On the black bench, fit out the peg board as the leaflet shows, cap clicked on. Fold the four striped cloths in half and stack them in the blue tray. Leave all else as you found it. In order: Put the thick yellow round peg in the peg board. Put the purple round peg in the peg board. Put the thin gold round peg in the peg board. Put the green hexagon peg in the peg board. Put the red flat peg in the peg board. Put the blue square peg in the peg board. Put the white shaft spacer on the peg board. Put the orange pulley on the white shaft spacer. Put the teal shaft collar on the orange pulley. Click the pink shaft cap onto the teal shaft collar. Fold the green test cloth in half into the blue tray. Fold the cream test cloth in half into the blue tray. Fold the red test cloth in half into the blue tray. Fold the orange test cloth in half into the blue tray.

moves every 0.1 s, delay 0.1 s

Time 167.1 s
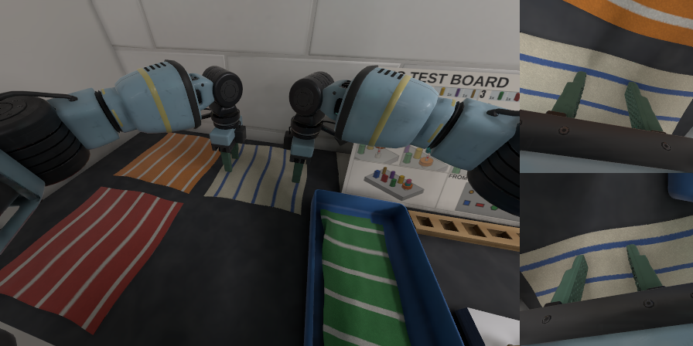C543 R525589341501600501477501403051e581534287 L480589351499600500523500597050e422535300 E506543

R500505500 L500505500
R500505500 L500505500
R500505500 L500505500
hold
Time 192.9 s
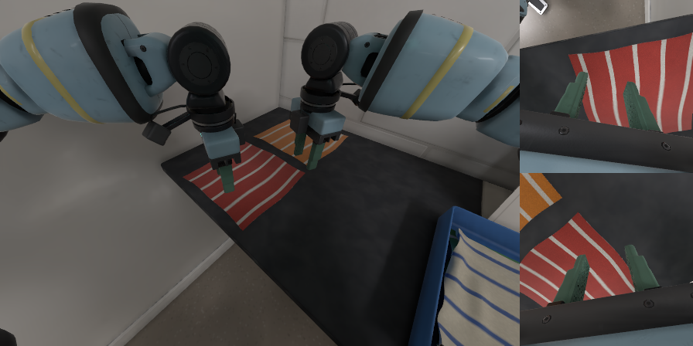C543 R526569332500600500533500405047e586524283 L481569316500600500467500594046e407522293 E506543

R496500495500516500500 L490501520500516500500
R496500494500517500500 L491501520500517500500e501502501
R495501494499516500500 L491501521500517500500e500500500
R494501494500516500500 L492500521501516500500e501502501
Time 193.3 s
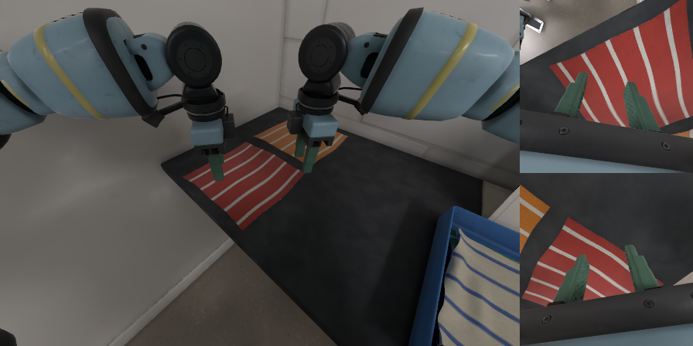C543 R524569329500600500509500400047e586522283 L477569325500600499492501600046e407523293 E506543

R493501494500516500500 L493500521501516500500
R493501494500517500500 L494501520500517501500
R492501494499517500500 L495501520500517501500
R490500494499516500500 L496501520501516500500
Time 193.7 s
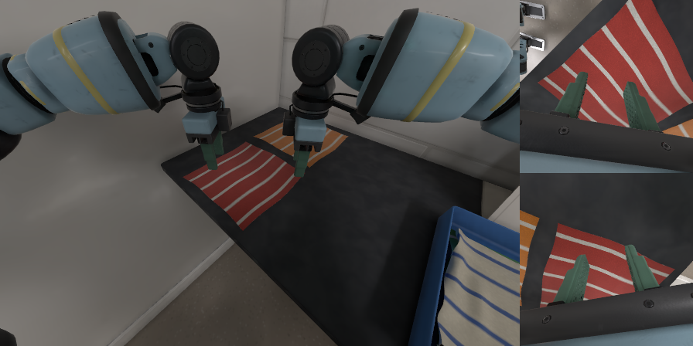C543 R521570326500600500484500401047e585521283 L474569334500600499516501599046e409525295 E506543

R489500494500516500500 L496501521501516500500
R489500494500516500500e494494500 L497501520500517500500
R489501495500517500500 L498501520500517500500
R488503496500517500500 L498502520501516500500
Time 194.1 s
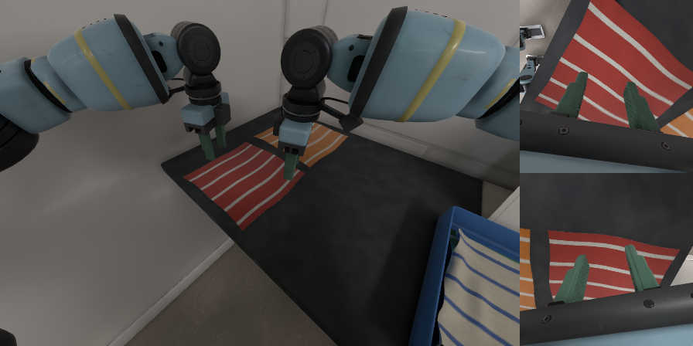C543 R516570324500600500460500408047e582519283 L473570343500600499540501592046e412527296 E506543

R487506497500516500500 L499505520501516500500
R488514500499515500500 L500514522500515500500
R489522504499513500500 L501523523500514500500e514509505
R490525506500510500500 L501526520501511500500
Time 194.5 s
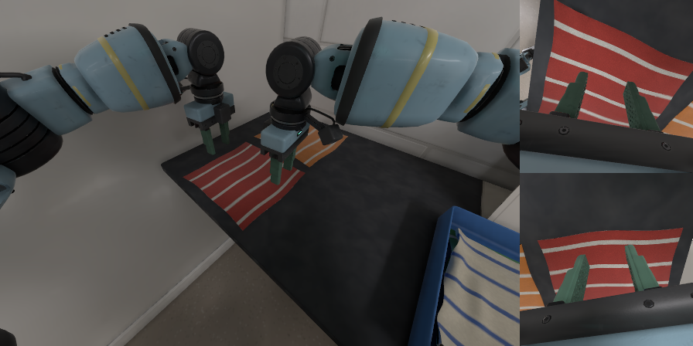C543 R511576324500600500440500420047e578522285 L473576352500600499560501580046e418530298 E506543

R493522505500508500500 L501522516501508500500
R496516503500505500500 L500515510
R498510502500503500500 L501509506501502500500
R499504501
